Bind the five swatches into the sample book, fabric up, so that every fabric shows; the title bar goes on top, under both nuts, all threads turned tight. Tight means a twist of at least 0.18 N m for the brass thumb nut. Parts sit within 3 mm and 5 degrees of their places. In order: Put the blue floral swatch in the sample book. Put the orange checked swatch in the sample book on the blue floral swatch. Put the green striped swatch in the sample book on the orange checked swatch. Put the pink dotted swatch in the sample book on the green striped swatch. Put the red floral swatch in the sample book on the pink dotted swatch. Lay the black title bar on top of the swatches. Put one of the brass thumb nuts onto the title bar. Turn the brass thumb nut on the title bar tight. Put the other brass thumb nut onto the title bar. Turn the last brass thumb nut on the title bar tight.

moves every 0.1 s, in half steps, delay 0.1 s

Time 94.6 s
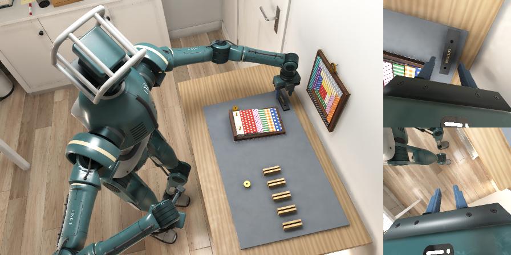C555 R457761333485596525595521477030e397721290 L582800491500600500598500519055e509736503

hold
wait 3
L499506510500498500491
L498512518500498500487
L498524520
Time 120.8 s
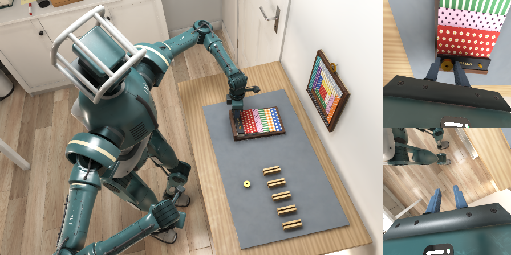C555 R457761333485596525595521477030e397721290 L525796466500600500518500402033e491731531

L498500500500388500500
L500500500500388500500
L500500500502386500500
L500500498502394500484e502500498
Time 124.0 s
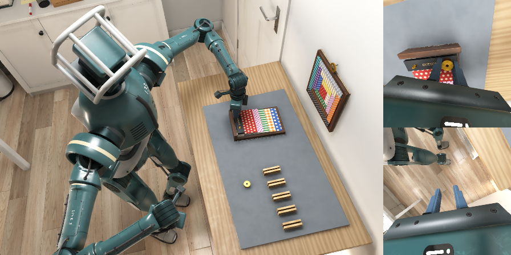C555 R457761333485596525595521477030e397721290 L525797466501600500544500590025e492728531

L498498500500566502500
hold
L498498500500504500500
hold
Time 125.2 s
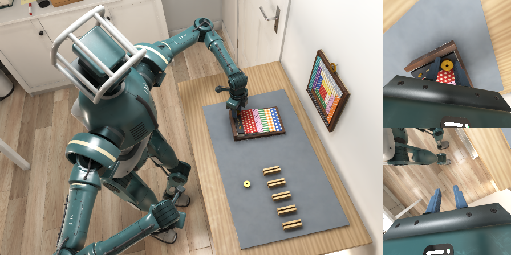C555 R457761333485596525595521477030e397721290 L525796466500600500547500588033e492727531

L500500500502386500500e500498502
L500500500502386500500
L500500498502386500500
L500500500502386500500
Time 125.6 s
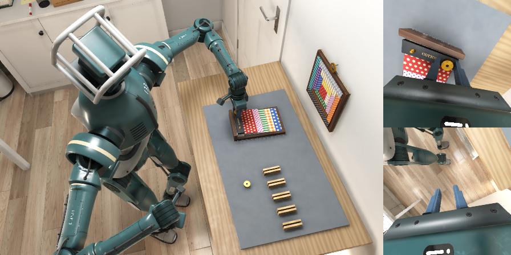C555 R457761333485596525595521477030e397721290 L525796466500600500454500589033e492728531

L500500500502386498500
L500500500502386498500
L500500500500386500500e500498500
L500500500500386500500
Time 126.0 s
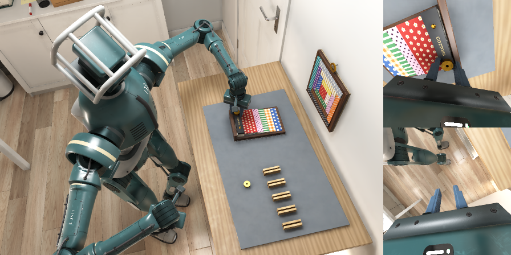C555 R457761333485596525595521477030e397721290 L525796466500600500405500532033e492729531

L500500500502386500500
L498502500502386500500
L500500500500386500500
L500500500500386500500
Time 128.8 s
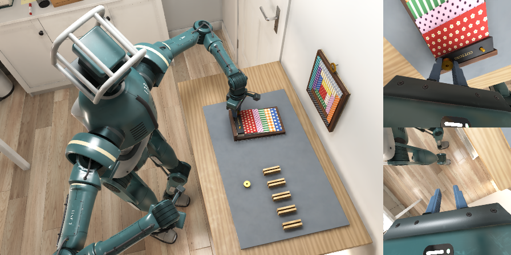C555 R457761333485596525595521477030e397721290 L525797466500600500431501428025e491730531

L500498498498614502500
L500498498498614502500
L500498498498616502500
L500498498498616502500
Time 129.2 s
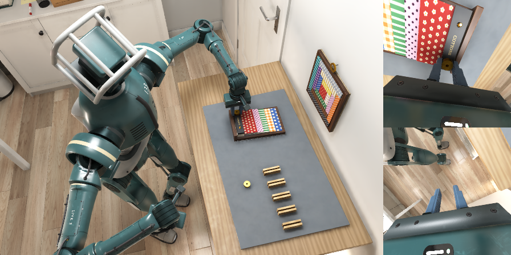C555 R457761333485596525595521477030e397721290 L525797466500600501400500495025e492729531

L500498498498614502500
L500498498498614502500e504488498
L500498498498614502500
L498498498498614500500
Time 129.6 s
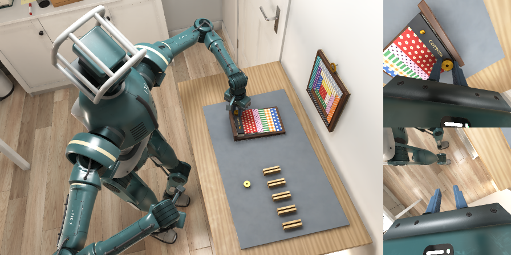C555 R457761333485596525595521477030e397721290 L525797466500600500441500581025e492728531

L498498498498614500500
L498498498498614502500
L498498500498614502500
L498498500498614500500
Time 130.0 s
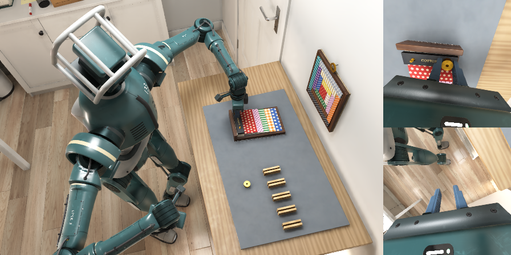C555 R457761333485596525595521477030e397721290 L525797466500600500524500597025e492728531

L498498500498606500500
L498498500500566502500
L500498500500524502500
hold
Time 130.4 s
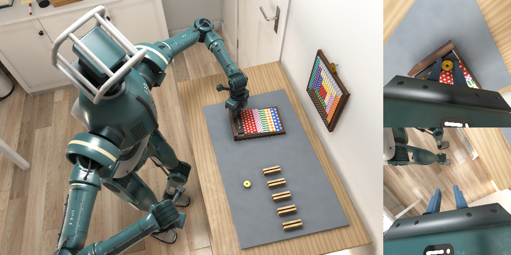C555 R457761333485596525595521477030e397721290 L525797466500600500568500573025e492728531

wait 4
L500496502
hold
hold
L500496502500500500510
L500496502500500500508
hold
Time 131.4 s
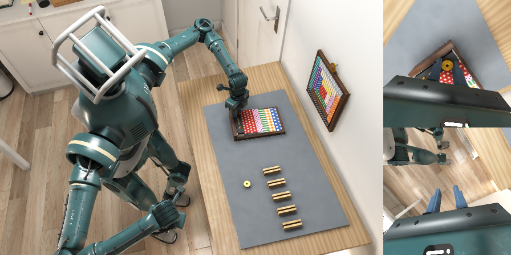C555 R457761333485596525595521477030e397721290 L525796466500600500569500573031e492728531

hold
L498500500500474500500
L498500500500426500500e500498500
L500502500500396500500
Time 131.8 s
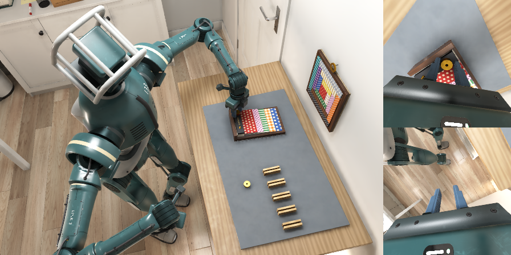C555 R457761333485596525595521477030e397721290 L525796466500600500563500578033e492728531

L500500500502388500500
L500500500502386500500
L500500500502386498500
L500500500502386498500e500500500
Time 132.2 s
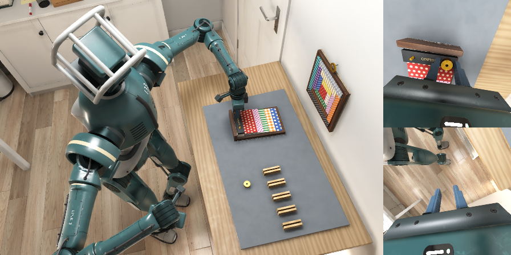C555 R457761333485596525595521477030e397721290 L525796466500600500474500597033e492729531

L500500498500386500500
L500500498500386500500
L500502500502386500500
L500500500502386500500
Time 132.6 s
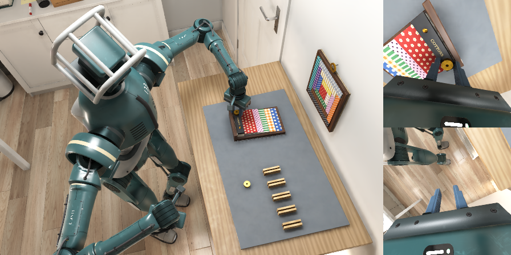C555 R457761333485596525595521477030e397721290 L525796466500600500414500552033e492729531

L500500500500386500500e500498500
L500500500500386498500
L500500500502386500500
L498500500502386500500
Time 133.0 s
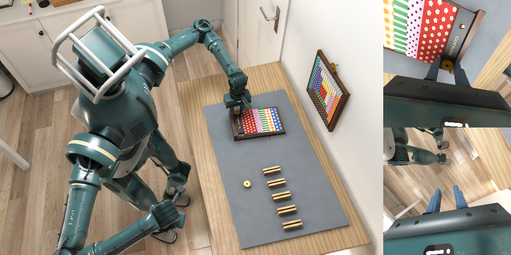C555 R457761333485596525595521477030e397721290 L525796466500600500409500458033e491730531

L500500500502386500500
L500500500500386500500
L500500500500386500500e500498500
L500500500502386500500
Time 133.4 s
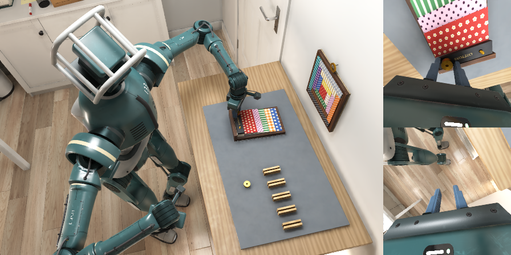C555 R457761333485596525595521477030e397721290 L525796466500600500464500407033e491731531

L500500500502386500500
L500500500502386500500
L500500500502386498500
L500500500502386498500
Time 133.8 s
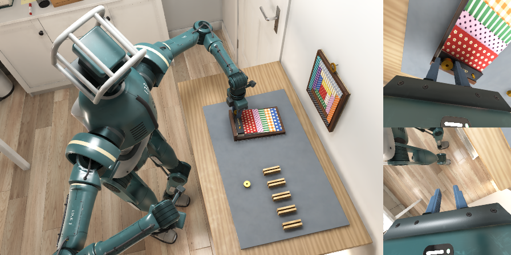C555 R457761333485596525595521477030e397721290 L525796466500600500548500412033e491731531

L500500500500386500500e500498500
L500500500500412500484
L500500502500460500500
L500500500500490500500
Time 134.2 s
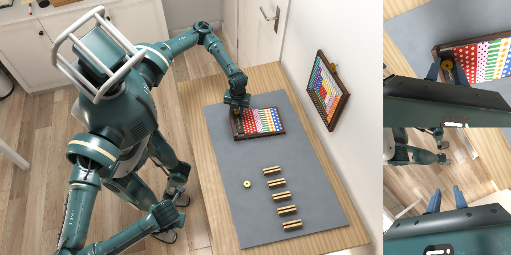C555 R457761333485596525595521477030e397721290 L525796466500600500597500476026e491732531

hold
L500500500500526500500
L500500500500570500500
L500500500500598500500
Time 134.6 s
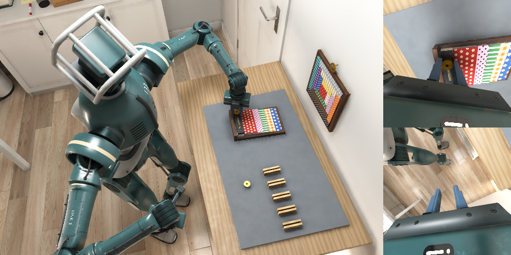C555 R457761333485596525595521477030e397721290 L525796466500600500593500463025e491732531

L500500500498608500500
L500500500498608500500
L500500500498608500500
L500500500498608500500e502490500
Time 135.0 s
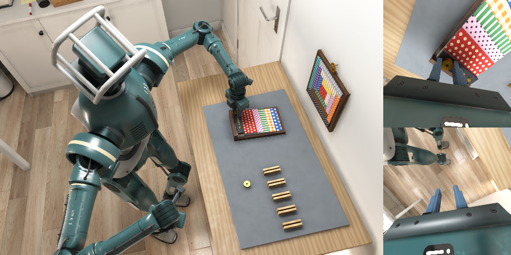C555 R457761333485596525595521477030e397721290 L525796466500600500537500407025e491731531

L500502500498608502500
L500502500498608502500
L500502500498608500500
L500502500498608500500
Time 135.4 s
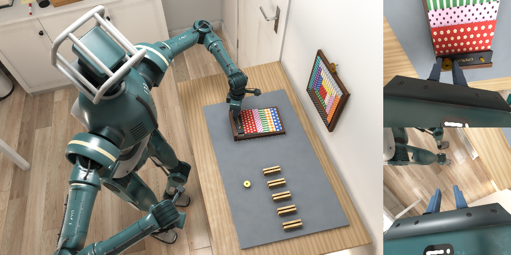C555 R457761333485596525595521477030e397721290 L525796466500600500457500410025e491730531

L500502500498608502500
L500502500498608502500
L500502500498608502500e502492500
L500502500498608502500
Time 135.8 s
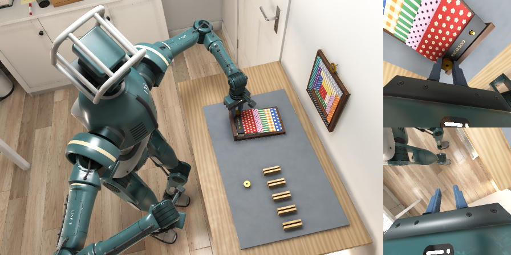C555 R457761333485596525595521477030e397721290 L525796466500600500404500471025e491729531

L500502500500608502500
L500502500500608502500
L500502500498610502500
L500502500498610502500
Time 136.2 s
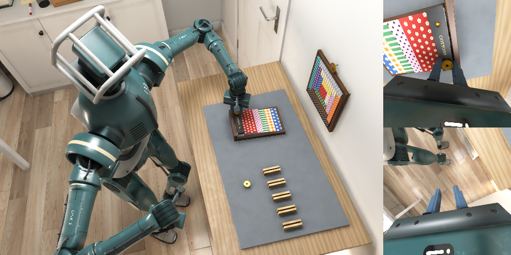C555 R457761333485596525595521477030e397721290 L525796466500600500409500542025e492729531

L500502500500608500500e504494496
L500502500500608500500
L500502500498608502500
L500502500498584502500
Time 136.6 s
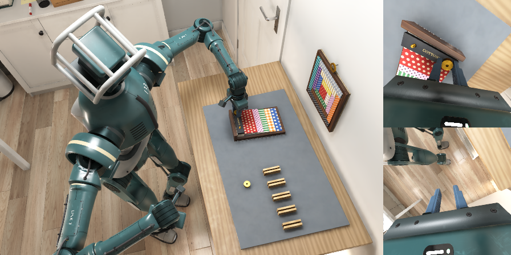C555 R457761333485596525595521477030e397721290 L525796466500600500469500595025e492728531

L500502500500542500500
hold
L500502500500504500500
hold
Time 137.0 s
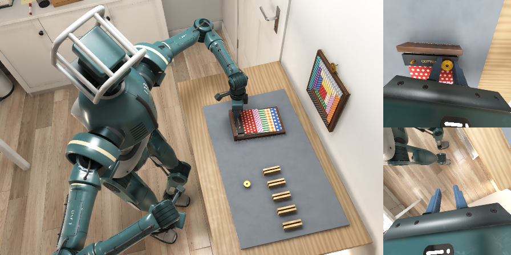C555 R457761333485596525595521477030e397721290 L525796466500600500506500600026e492728531

hold
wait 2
L500502500500500500512
hold
hold
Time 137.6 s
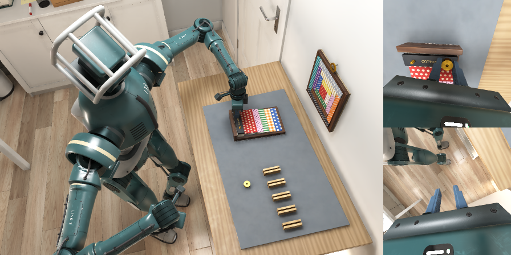C555 R457761333485596525595521477030e397721290 L525797466500600500507500600029e492728531

hold
L500492500500500500507
L500478500
L501458492500488500500
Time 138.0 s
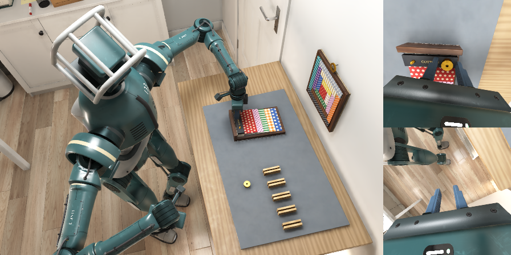C555 R457761333485596525595521477030e397721290 L525796466500600500507500600045e492727531

L502436480500468500500
L505446454502446500500
L508482422502430500500e552506443
L510512403502422500500
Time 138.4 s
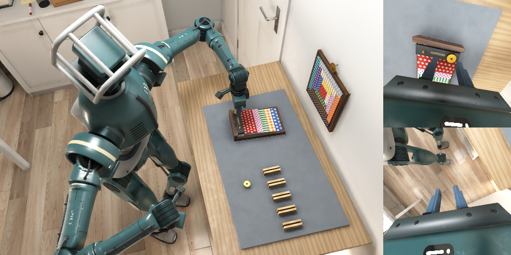C555 R457761333485596525595521477030e397721290 L525785461500600500483500599045e495726528

L509522396500420498500
L506524398500420498500
L506524398500420500500
L508524398500420500500
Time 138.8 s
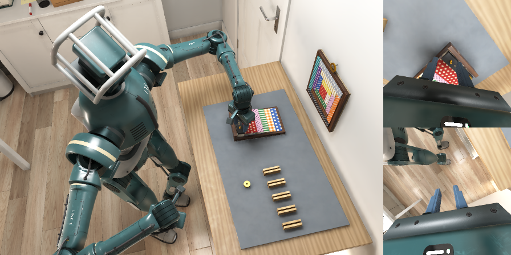C555 R457761333485596525595521477030e397721290 L528790436500600500425500566045e509733505

L508524400500420498500
L508524400500418498500
L506524400500418498500e512520401
L506524398500420500500
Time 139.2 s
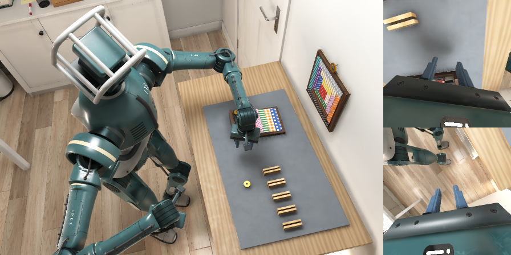C555 R457761333485596525595521477030e397721290 L530794416500600500402500518045e513738488

L508524398500420498500
L508524402500420498500
L508522406500420498500
L506518424500426500500
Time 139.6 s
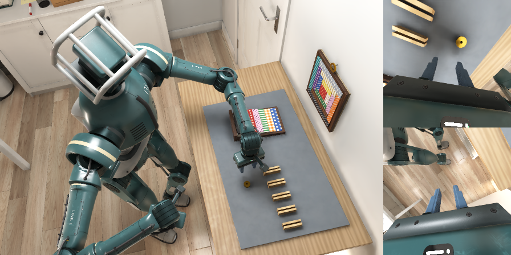C555 R457761333485596525595521477030e397721290 L531800394500600501409500458045e512743465

L505512448500438498500
L505506472500458498500
L501502490498482500500
hold
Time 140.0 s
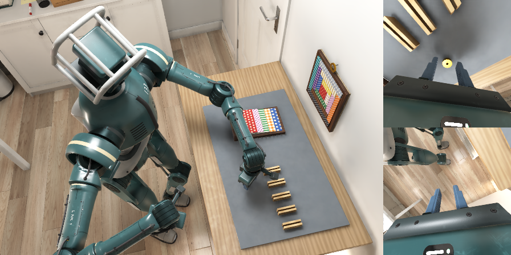C555 R457761333485596525595521477030e397721290 L533803381500600501439500421045e508744451

hold
hold
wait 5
L500502500
hold
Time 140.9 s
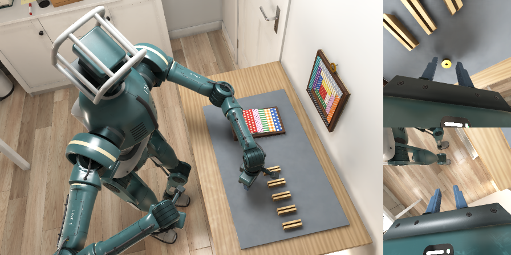C555 R457761333485596525595521477030e397721290 L533803381500600500439500421045e508744451

hold
hold
L489510505500488500493
L481522510500478500500e500510516
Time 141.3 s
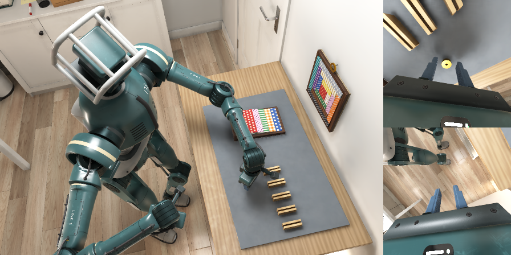C555 R457761333485596525595521477030e397721290 L532803381500600500440500420044e508745451

L485530511500484500500
L495528506500494500500
L498518502
hold
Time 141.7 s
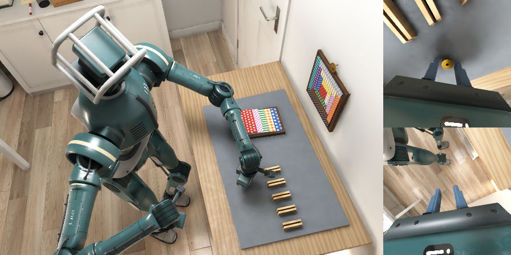C555 R457761333485596525595521477030e397721290 L530809383500600500448500414038e508747454

hold
L500500498500500500480
hold
hold
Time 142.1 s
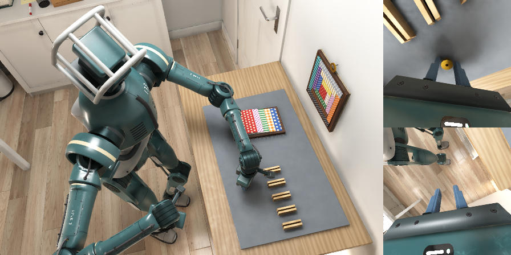C555 R457761333485596525595521477030e397721290 L530809383500600500448500415026e507748453

hold
hold
hold
L500484500
L501470506500496500500
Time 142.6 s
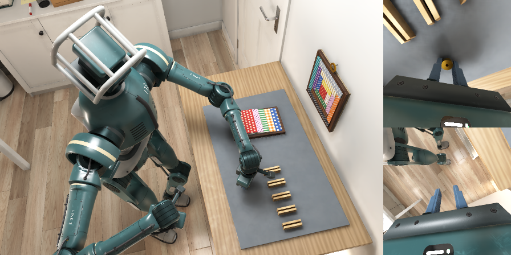C555 R457761333485596525595521477030e397721290 L530808383500600500448500415025e508747454

L501460530500478500500
L502456559500456500500
L504462583502436500500
L502474597502424500500
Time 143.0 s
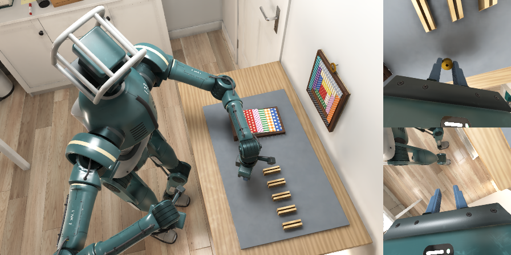C555 R457761333485596525595521477030e397721290 L530799395500600500477500403025e511746466

L504480603502420500500
L504482603502418502500e494502598
L502480603502418502500
L502480603502418500500
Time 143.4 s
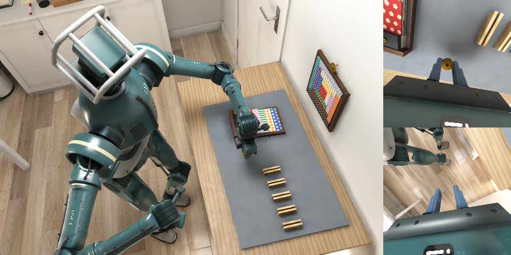C555 R457761333485596525595521477030e397721290 L530794417500600500538500407025e509748488

L504480603502418500500
L504480601502418500500
L502480597502418500500
L503482589502420500500
